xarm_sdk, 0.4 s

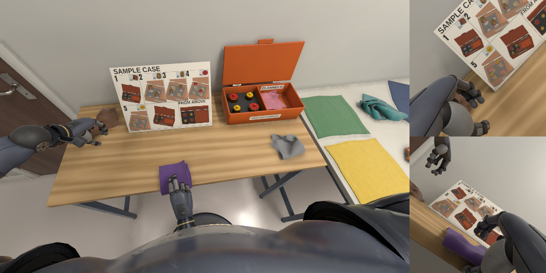R 308 85 868, 81 11 -57, 57 8 82, 60, tips 15 9 124, 24 84 125, 6 84 125, -10 40 66, -22 39 59. L 498 349 993, 9 -3 -100, -96 27 -9, 29, tips 15 -25 125, 24 -68 125, 6 -68 125, -10 -40 66, -21 -39 59. Base. Head -8 58. Camera 118 -10 1526, 52 -7 -85, -14 -99 0
right.set_servo_cartesian([308.3, 84.7, 868.1, 124.9, -0.1, 97.9])
right.set_gripper_position(527)
right.move_thumb(15.2, 9.5, 124.2)
right.move_index(23.7, 83.9, 125.4)
right.move_middle(6.1, 84.1, 124.7)
right.move_ring(-9.6, 39.9, 65.8)
right.move_little(-21.6, 39.0, 59.1)
left.set_servo_cartesian([498.4, 348.6, 993.5, -174.8, -0.2, -105.5])
left.set_gripper_position(254)
left.move_thumb(15.4, -24.7, 124.8)
left.move_index(24.1, -68.4, 125.3)
left.move_middle(6.2, -68.4, 125.2)
left.move_ring(-9.8, -40.4, 66.0)
left.move_little(-21.5, -39.1, 59.4)
base.move(0.0, 0.0, 0.0)
head.move(-7.9, 58.1)

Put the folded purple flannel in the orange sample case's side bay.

right.set_servo_cartesian([309.4, 84.2, 874.1, 125.1, 0.0, 98.0])
right.set_gripper_position(293)
right.move_thumb(15.2, 23.5, 124.2)
right.move_index(23.7, 70.6, 125.5)
right.move_middle(6.1, 70.8, 124.8)
right.move_little(-20.7, 39.0, 58.3)
left.set_servo_cartesian([498.5, 348.7, 993.2, -174.9, -0.3, -105.5])
left.set_gripper_position(257)
left.move_thumb(15.4, -24.4, 124.3)
left.move_index(23.5, -68.7, 125.1)
left.move_middle(6.1, -68.8, 125.3)
left.move_ring(-9.8, -40.5, 65.9)
left.move_little(-20.9, -38.9, 59.1)
